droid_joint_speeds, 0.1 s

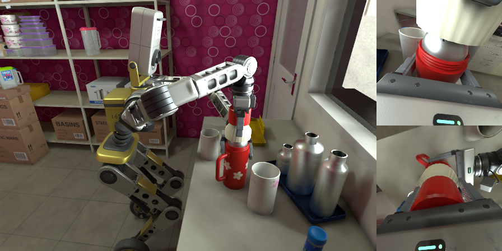R joints -42 130 61 88 -62 101 -140, 440 -302 983, 0 0 -100, 12 99 0, 88. L joints 97 -15 -120 57 -137 -33 62, 439 -313 874, -11 -98 -15, -99 11 0, 88. Torso joints 230. Base. Camera 296 -1010 1340, -4 90 -44, 100 3 -2

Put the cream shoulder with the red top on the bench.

[0.18, 0.18, 0.07, -0.44, 0.12, 0.36, 0.03, 0.29, 0.01, 0.00, 0.00, 0.00, 0.00, 0.00, 0.00, 0.29, -0.002, 0.000, 0.000, 0.00]
